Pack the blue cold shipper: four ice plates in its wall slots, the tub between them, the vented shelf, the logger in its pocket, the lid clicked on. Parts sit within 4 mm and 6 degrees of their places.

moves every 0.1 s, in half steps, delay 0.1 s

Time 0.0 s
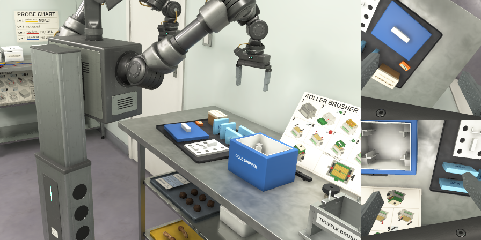C518 R572584606500600500426500567110e543502551 L491572686500600500425500567110e423484681

hold
B500500498
B500500494
B500500487
B500500480
R499500497 B500500473
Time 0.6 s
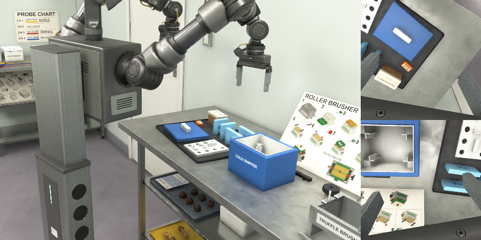C518 R572583602500600500427500569110e542502549 L493572684500600500427500568110e424484681

R500500496 B500500467
B500500461
B500500456
L501500498 B500500450
B500500445
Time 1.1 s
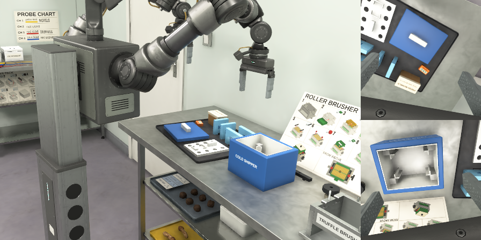C518 R571584580500600500438500578110e534502533 L504572672500600500437500578110e434484679

R499500497 B500500440
B500500435
L499498497 B500500431
B500500427
B500500425
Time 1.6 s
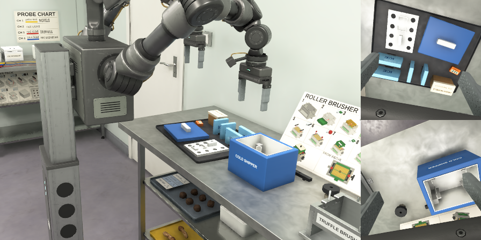C518 R561584543500600500458500591110e515503507 L519572649500600500458500591110e451484672

B500500422
B500500418
B500500416
B500500414
R498498499 B500500414
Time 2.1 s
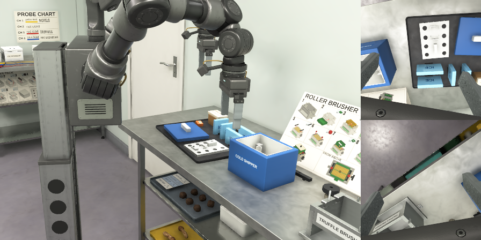C518 R540584506500600500483500599110e483503481 L527572619500600500483500599110e470484658

B500500414
B500500413
B500500413
B500500414
B500500415
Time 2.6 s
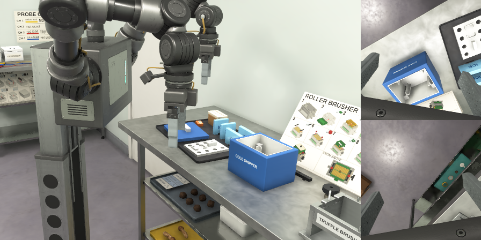C518 R499583468500600500519500598110e441503466 L526572579500600500518500598110e485484638

B500500419
R499500502 B500500420
B500500423
B500500427
B500500431
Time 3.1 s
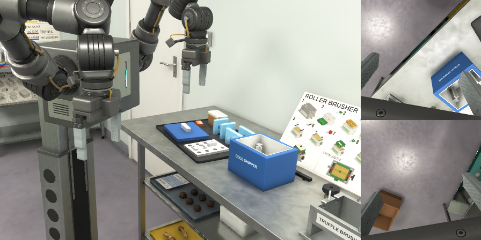C518 R456584449500600500547500588110e399503464 L514572547500600500546500589110e493484615

B500500436
B500500440
L501500503 B500500445
R504498502 B500500450
B500500456
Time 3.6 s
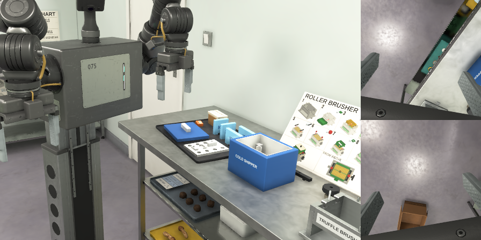C518 R423584444500600500564500577110e367503471 L501572527500600500564500577110e494484596

B500500461
B500500467
R502500501 B500500474
B500500481
L504500502 B500500487
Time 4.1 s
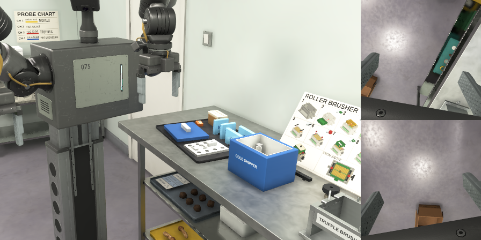C518 R401584444500600500574500567110e350503479 L489572516500600500574500567110e492484585

R504498502 B500500493
L504500502 B504500498
B513500500
B526500501
B539500500
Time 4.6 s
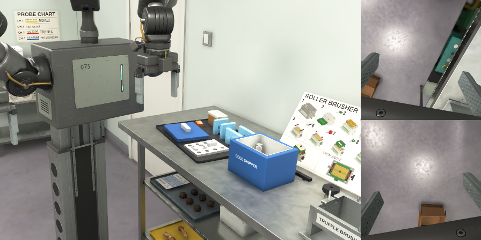C518 R400583443500600500576500565110e349502479 L489571513500600500575500566110e493484582

B551500500
B558500500
B562500501
B564500500
R498498504 B563500500
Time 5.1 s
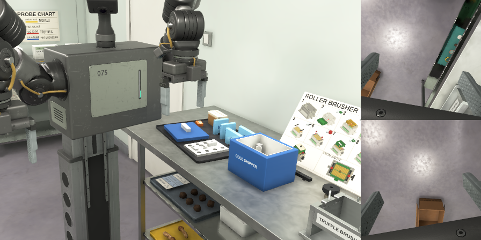C518 R417584422500600500576500565110e366502458 L507572492500600500575500566110e511484561

B557500500
B550500500
B540500500
B529500500
B515500500
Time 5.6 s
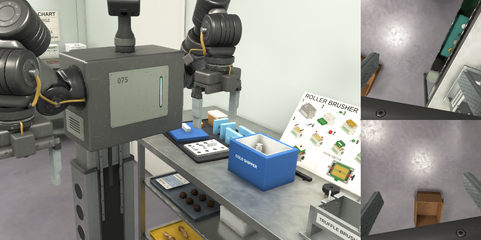C518 R437584400500600500576500565110e385502437 L526572470500600500575500566110e530484540

B503500502
B499500509
B499500519
B500500529
R509502496 L508504497 B500500538
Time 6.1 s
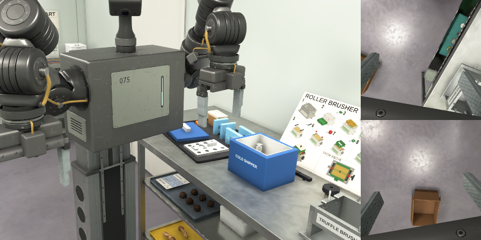C518 R443583398500600500573500568110e391502432 L530571471500600500573500568110e532484539

R508502497 L507502499 B500500547
R504498502 L503500504 B500500554
B500500560
R500498504 B500500566
B500500572
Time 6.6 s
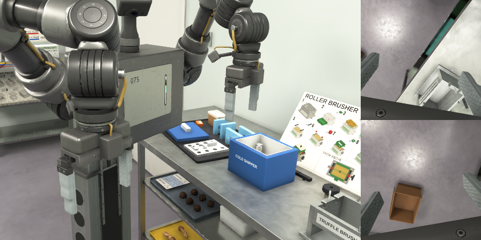C518 R475583399500600500559500581110e414502423 L546572488500600500558500581110e534484553

B500500576
L504500502 B500500580
R501498503 B500500582
B500500582
B500500582
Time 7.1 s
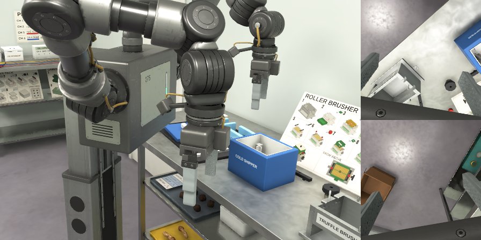C518 R515584409500600500536500593110e453502417 L561572514500600500535500594110e532484576

B500500582
R500500500 B500500579
B500500575
B500500572
B500500566
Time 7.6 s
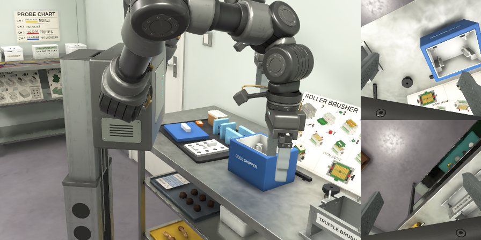C518 R559584437500600500504500600110e494502423 L569572550500600500504500600110e522484598

B500500560
R498500499 B500500552
L499500497 B500500545
R497500496 B500500536
L499498497 B500500527
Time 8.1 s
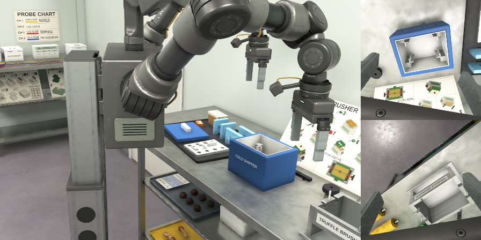C518 R579584458500600500486500599110e521502434 L568572571500600500485500599110e512484611

L499498497 B500500517
R497500496 B500500508
L499500497
hold
hold
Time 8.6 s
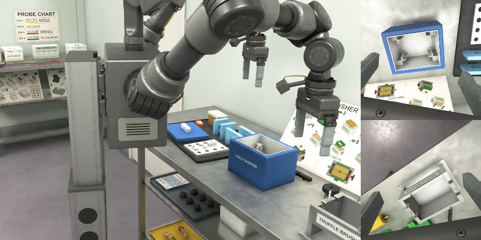C518 R584584465500600500480500598110e528502438 L566572577500600500479500598110e508484614

hold
hold
hold
R499500497
R497502492500502500500
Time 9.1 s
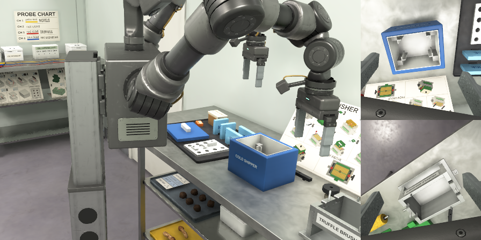C518 R584584465500600500480500598110e528502438 L566572577500600500480500598110e508484614

R495504484503506499500
R491506478504508497500e482504482
R490510470505508498500e477504479
R488512467505508498500e473510473
R487514464509508496500e468518466
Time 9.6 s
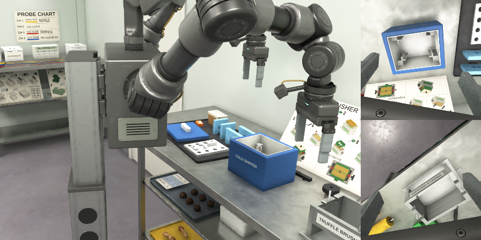C518 R582585459501600503485497599110e524504434 L566572577500600500480500598110e508484614

R489516465513504493500e461522458
R492518471516496490500e459532452
R498516481521482486500e459542448
R507512495524470479500e457554443
R516504508524460470500
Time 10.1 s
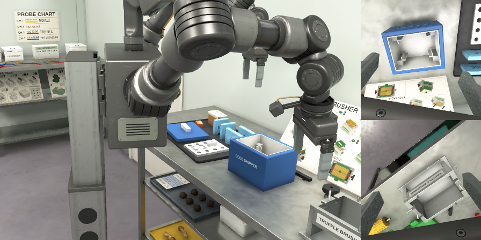C518 R580589452508598516482486597110e514511423 L566572577500600500480500598110e508484614

R523500521523452463500
R529496531524446456500
R535490538524444449500
R538484548523442442500
R542476559519442436500
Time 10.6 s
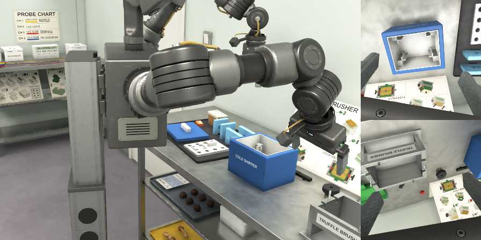C518 R588589459530582549431484570110e505531409 L566572577500600500480500598110e508484614

R543468569518442429500e512614477
R545458579516444423500e527620487
R541458588517450426500e540614500
R532470592518458442500e553604511
R522496594519468467500e564594524
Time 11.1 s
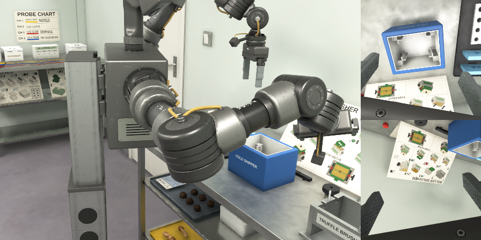C518 R598580476541551575409527532110e510560404 L566572577500600500480500598110e508484614

R514518601518472491500e577576534
R502536606513474509500e576556541
R491534610507474517500e579538547
R483530617503472517500e587522553
R478524619497470514500e588510560
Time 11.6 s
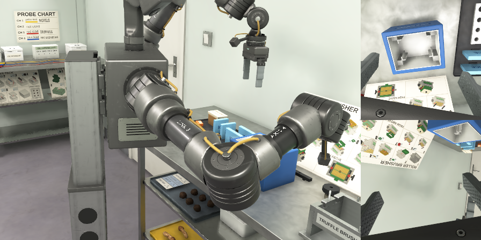C518 R600586506519537591405529508110e530579413 L566572577500600500480500598110e508484614

R472520618494468512500e588494565
R466516615488468510500e586482570
R464512607483468507500e581468575
R459512598478470504500e576454576
R459512585475472501500e570440574
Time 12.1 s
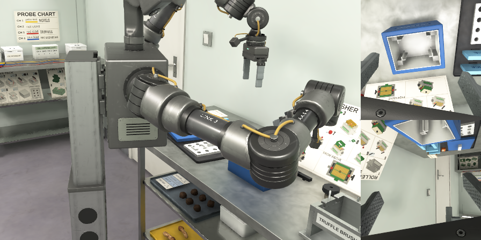C518 R592591537489546588404519478110e553576431 L566572577500600500480500598110e508484614

R460512570471474499500e557430574
R465512556468476497500e552424574
R468512545465480494500e541420574
R476512530466484492500e528420568
R483512520465488489500e518416565
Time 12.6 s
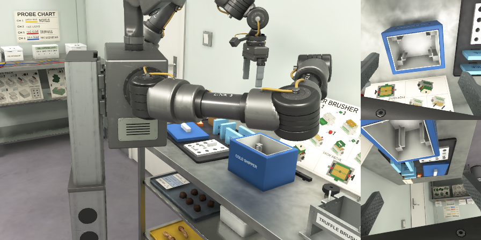C518 R583594553473569567412511453110e568558451 L566572577500600500480500598110e508484614

R489508508465490489500e511418562
R496506500468492488500e504422558
R500502496468494488500e498424553
R503500490471498487500e493430550
R507498486472500488500e489434544
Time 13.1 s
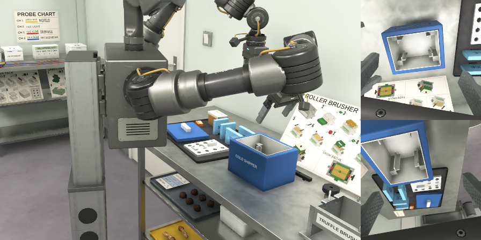C518 R581596554476587544417504445110e571537467 L566572577500600500480500598110e508484614

R509496482475500487500e487442538
R511494483479500489500e486450533
R511492483482502491500e486456529
R510492485484502492500e486464522
R506494488488502494500e490472520
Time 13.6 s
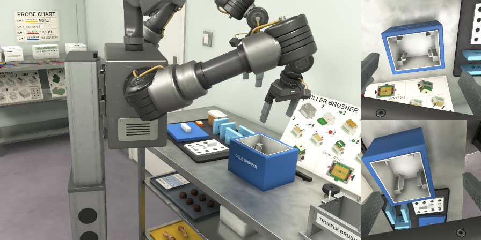C518 R584595549485596523416500445110e567523476 L566572577500600500480500598110e508484614

R505496491491500495500
R503496495496500496500
hold
hold
R500520500500500500467 L502510514498490504493
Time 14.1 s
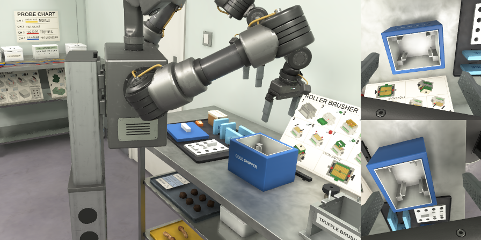C518 R585594548489598518416500446110e566518479 L566572577500600500480500598110e508484614

R499542502499500502460 L506520532498478508479
R501568503499500502460 L512534556496462512500
R503582504500500500460 L517546573493450514464
R502574501500500500473 L517554587489440517500
R501552503e511526501 L514558592488436519460e550558622
